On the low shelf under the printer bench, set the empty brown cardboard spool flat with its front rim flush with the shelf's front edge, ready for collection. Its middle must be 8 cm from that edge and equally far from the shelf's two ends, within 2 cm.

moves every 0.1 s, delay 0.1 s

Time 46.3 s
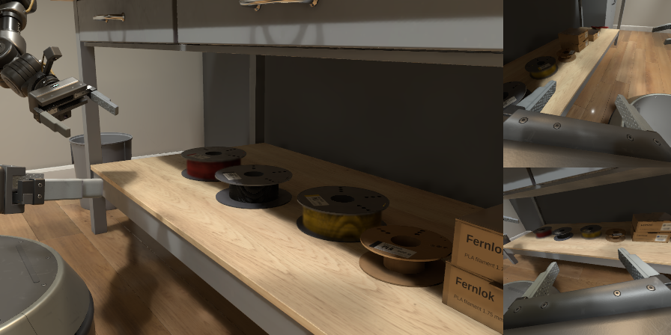C514 R445545395560520577580490441110e423479315 L419543502579538453442525422110e348478580

hold
R500502500 L500502500
R500508500e500508500 L500508500e500508500
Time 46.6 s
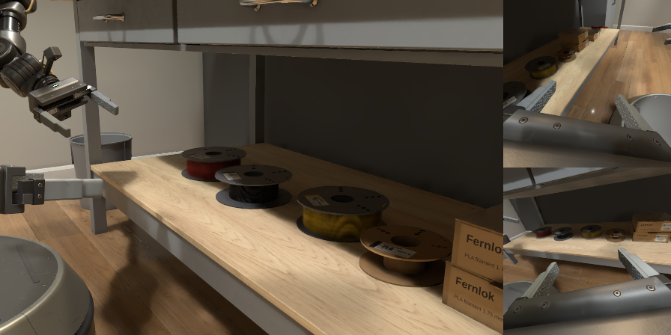C514 R445545395560520577580490441110e423479315 L419543502579538453442525422110e348478580

R500516500e500516500 L500516500e500516500
R500522500e500522500 L500523500e500522499
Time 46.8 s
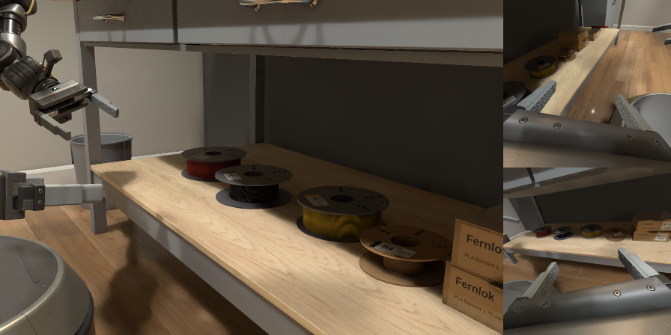C514 R445548395560520577580490441110e423480315 L419546502579538453442525423110e348479580

R500525500e498524501 L500526500e500524498
R500525500e498524501 L500525500e500524498
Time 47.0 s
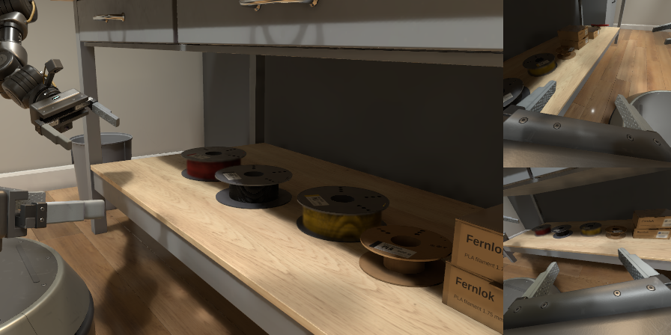C514 R445554395560520577580490441110e423487315 L419552502579538453442525423110e348486580

R500523500e500523501 L500522500e500522500
R500522500e500522500 L500521500e500521500
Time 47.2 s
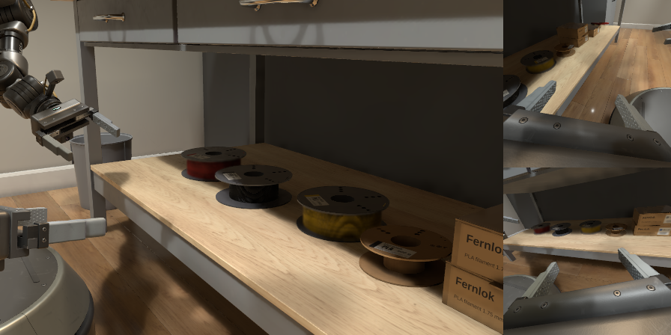C514 R445558395560520577580490441110e422490316 L419556502579538453442525423110e348489580

R500520500e500521500 L500521500e500521500
R500520500e500520499 L500521500e500521500
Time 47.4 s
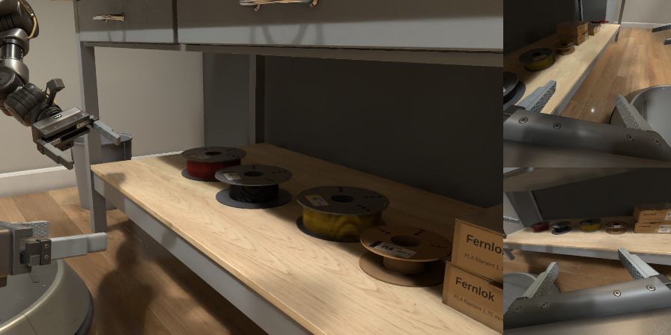C514 R445562395560520577580490441110e422494316 L419561502579538453442525423110e348493580

R500520500e501520499 L500520500e500521501
R500520500e501521499 L500520500e500521501
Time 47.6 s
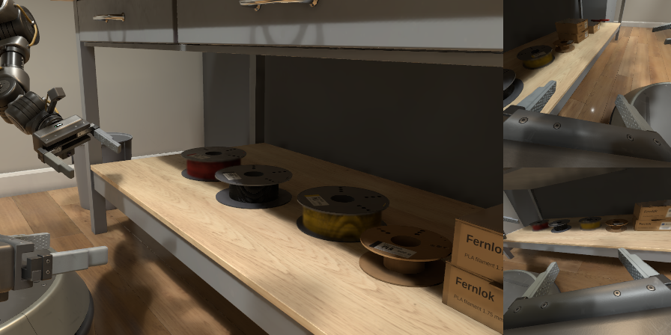C514 R445566395560520577580490441110e422499316 L419565502579538453442525423110e348498580

R500517500e503519498 L500516500e499519502
R500510500e502512498 L500509500e499512502
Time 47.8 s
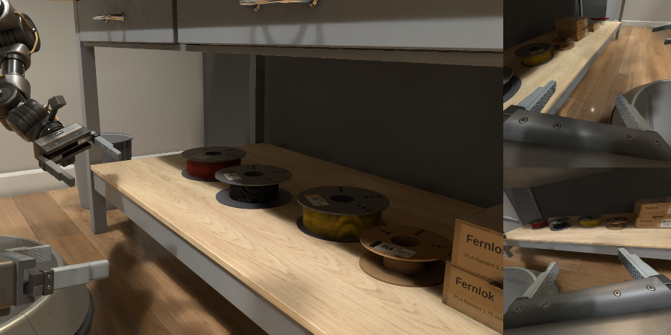C514 R445570395560520577580490441110e423503315 L419569502579538453442525423110e348502580

Le500504501
hold
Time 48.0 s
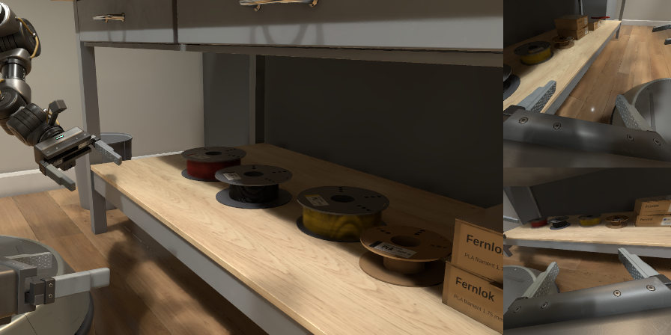C514 R445572395560520577580490441110e423506315 L419570502579538453442525422110e348505581

hold
hold
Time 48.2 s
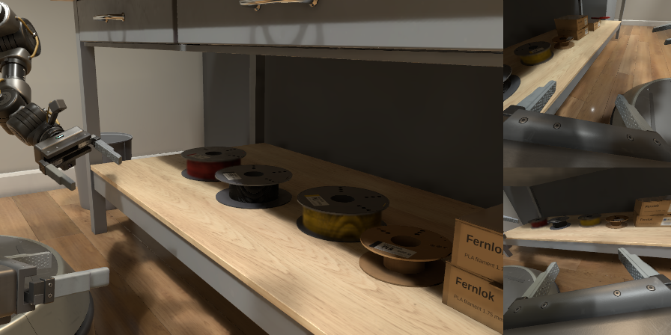C514 R445572395560520577580490441110e423506315 L419570502579538453442525423110e348505581

hold
R512501506499502502476
R526501513499505503500
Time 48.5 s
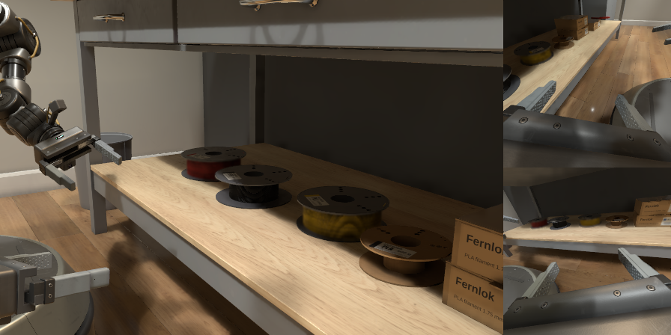C514 R445572395560520577580490441110e423506315 L419570502579538453442525423110e348505580

R539502519498508505500
R545503521498510507500
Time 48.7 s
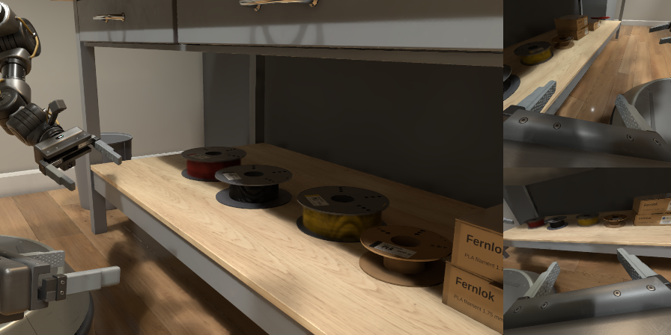C514 R450572398562522575578491438099e425506316 L419570502579538453442525423110e348505580

R549503522497511507500
R548503521497511508500
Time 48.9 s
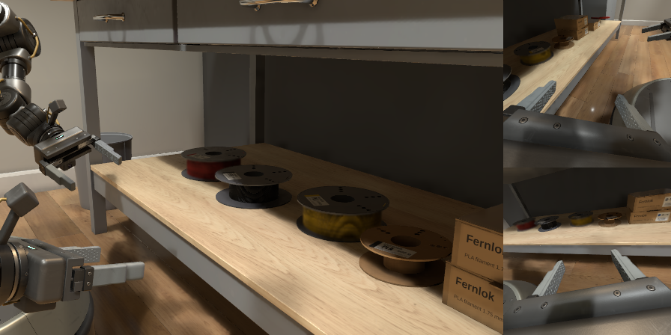C514 R459573402566526570574494433086e428508317 L419570502579538453442525423110e348505580

R549503521497511508500
R548503520497512508500
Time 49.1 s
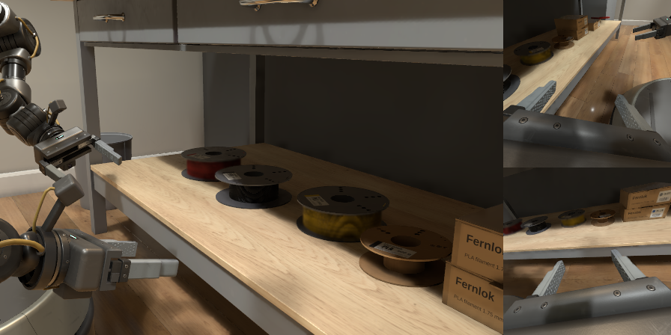C514 R471574408571532563567497426086e434511321 L419570502579538453442525423110e348505580

R549503520497513509500e521513519
R548504519497513509500
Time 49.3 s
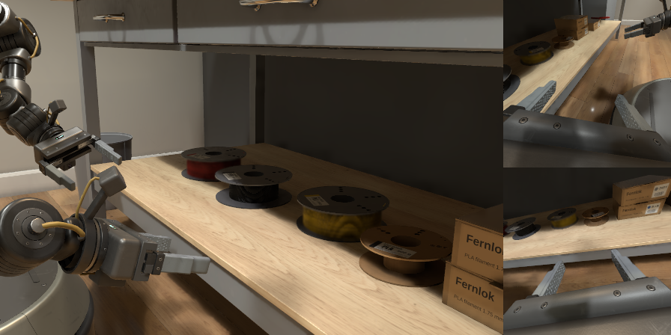C514 R479574411573536557562498422086e435512323 L419570502579538453442525423110e348505580

R549503519497513509500
R549503519497514510500
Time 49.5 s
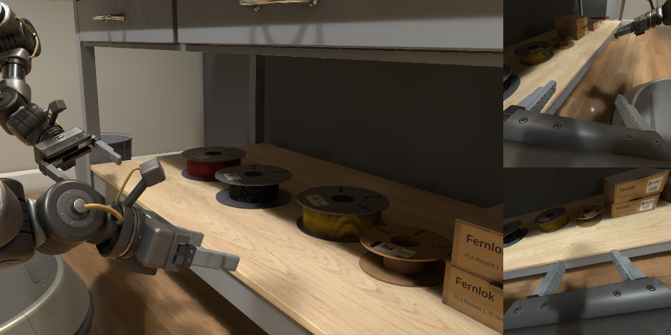C514 R489575415576542550555500416086e440515327 L419570502579538453442525423110e348505580

R548503518497514510500
R549503518496514510500
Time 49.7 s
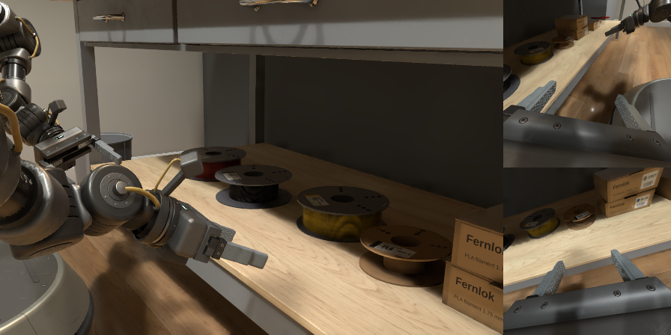C514 R499576420577548541546502411086e444518333 L419570502579538453442525423110e348505580

R548503519496513510500
R547502520497513510500
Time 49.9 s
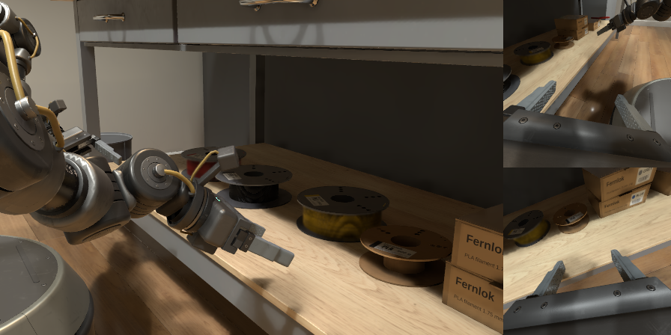C514 R510576424577554532537503407086e449521339 L419570502579538453442525423110e348505580

R547502520497513510500
R545501520497513510500
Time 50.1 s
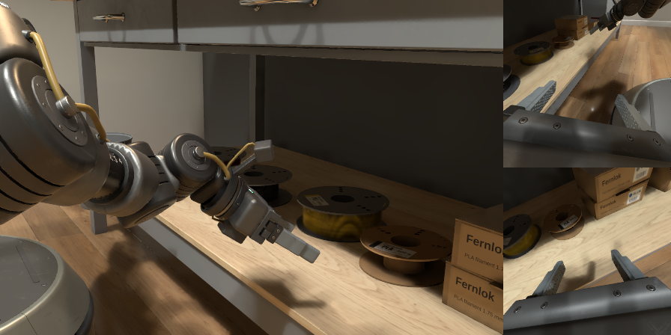C514 R520577428576560524528503404086e454523346 L419570502579538453442525423110e348505580

R544501520497512509500
R539501520497510508500
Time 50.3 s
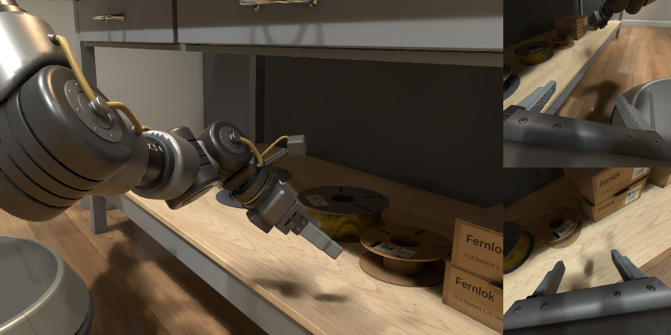C514 R530577432574566515518502402086e459525355 L419570502579538453442525423110e348505580

R532501517498508506500
R525500514499506505500
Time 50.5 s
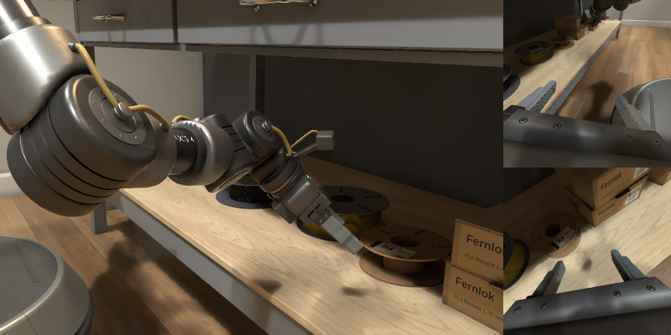C514 R538578436571570508510501401086e462527365 L419570502579538453442525423110e348505580

R514500508499504503500
Re500503509
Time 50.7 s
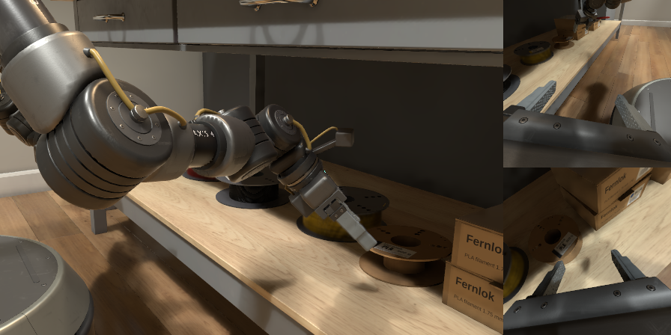C514 R544578439568573504506500400086e464528372 L419570502579538453442525423110e348505580

R500500500
hold
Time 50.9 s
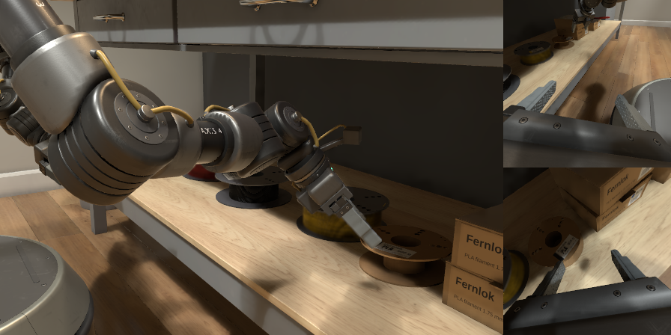C514 R545578440568574502504500400086e464528375 L419570502579538453442525423110e348505580

hold
R510502505
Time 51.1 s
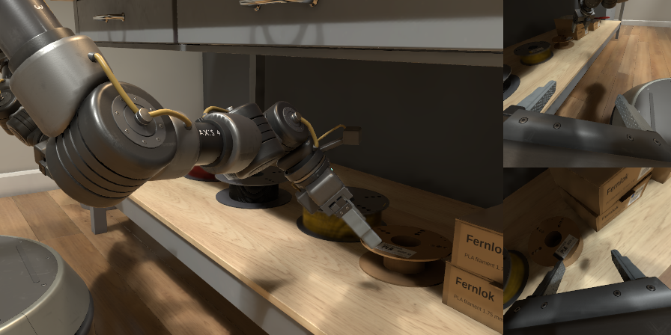C514 R545578440568574502504500400086e464529375 L419570502579538453442525423110e348505581

R521504511
R530506516
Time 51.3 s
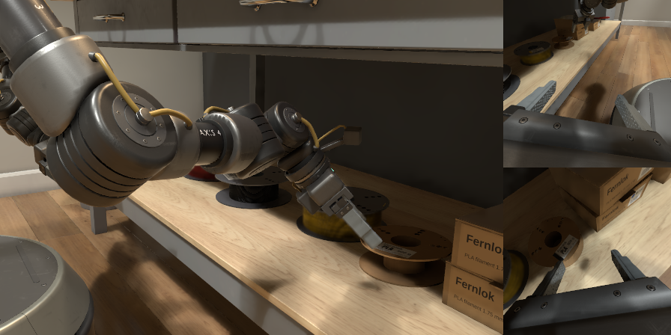C514 R546578440568574502504500400086e465529376 L419570502579538453442525423110e348505581

R533509518
R532511517
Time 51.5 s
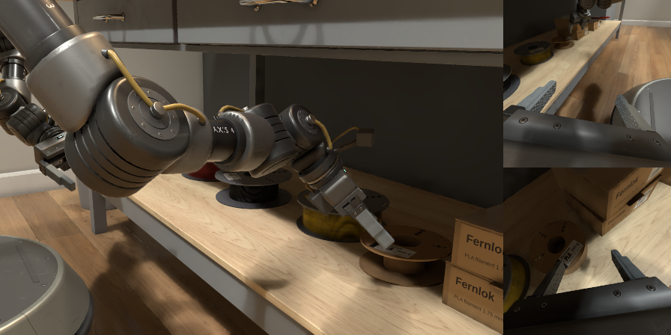C514 R552579444568574502504499400086e468528382 L419570502579538453442525422110e348505581

R529512515
R524511512
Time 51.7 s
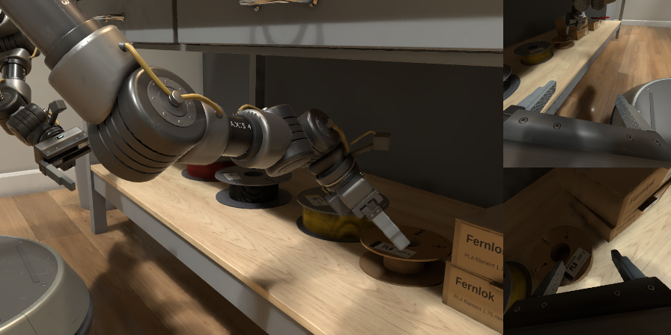C514 R559582448568574502504500400086e471525390 L419570502579538453442525422110e348505581

R518510510
R511508506
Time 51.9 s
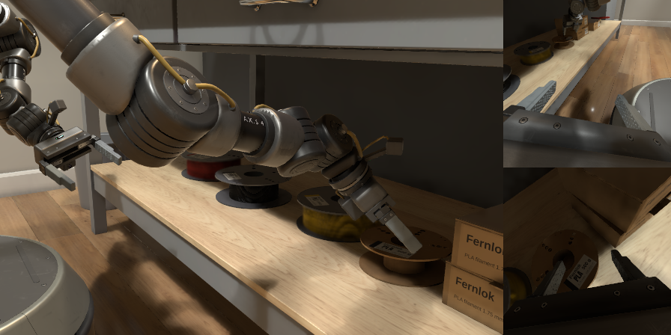C514 R565585451568574502504500400086e475522399 L419570502579538453442525423110e348505581

R507504503
R503502502
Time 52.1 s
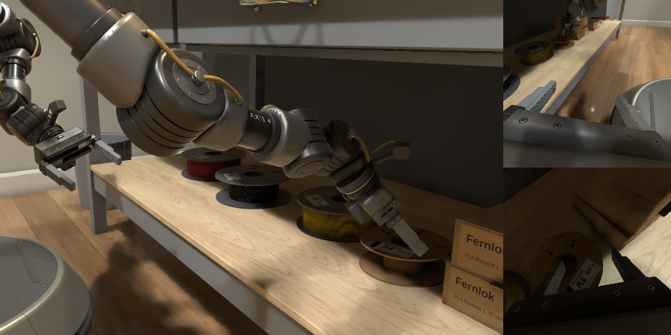C514 R567586452568574502504500400086e475521401 L419570502579538453442525423110e348505581

hold
hold
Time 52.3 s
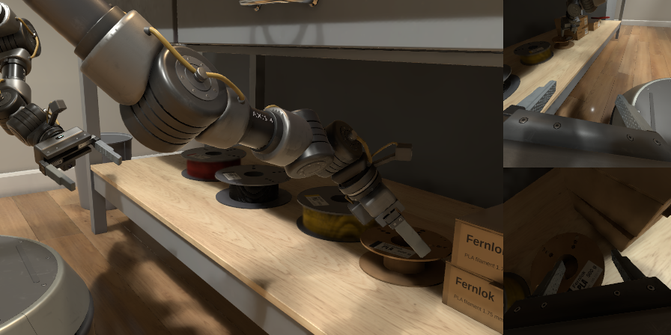C514 R568587452568574503504500400086e476521402 L419570502579538453442525423110e348505581

hold
R503509500
